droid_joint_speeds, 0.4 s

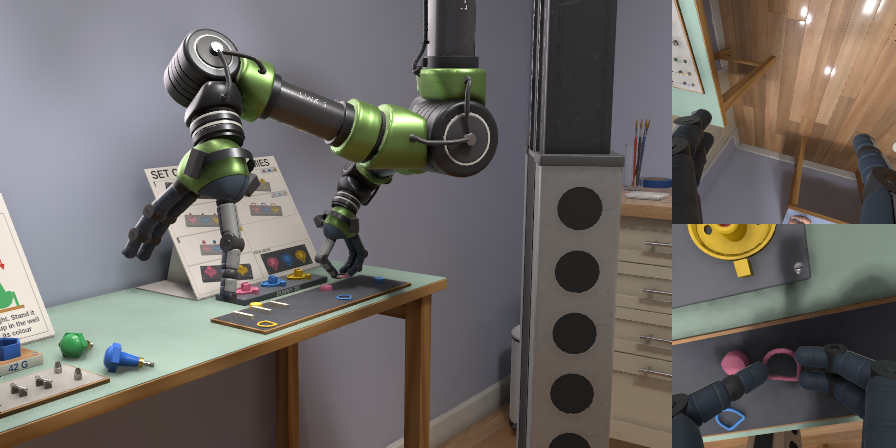R joints 58 -5 81 37 -93 64, 296 -441 849, 0 0 -100, -59 -81 0, 23, tips 0 -21 129, 12 18 131, -12 19 131. L joints 29 -8 119 -35 -111 -63, 369 447 1057, 31 18 -93, -86 47 -19, 126, tips 0 75 145, 12 -74 147, -12 -74 147. Torso joints 827. Base. Camera 68 1386 1264, 13 -98 -16, -99 -13 0

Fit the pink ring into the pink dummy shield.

[-0.40, 0.18, -0.03, -0.35, -0.63, -0.74, 0.94, 0.000, 0.000, 0.000, 0.000, 0.000, 0.000, 0.000, 0.000, 0.000, 0.00, 0.00, 0.00, 0.00, 0.00, 0.00, 0.00, 0.000, 0.000, 0.000, 0.000, 0.000, 0.000, 0.000, 0.000, 0.000, 0.000, 0.000, 0.000, 0.000]
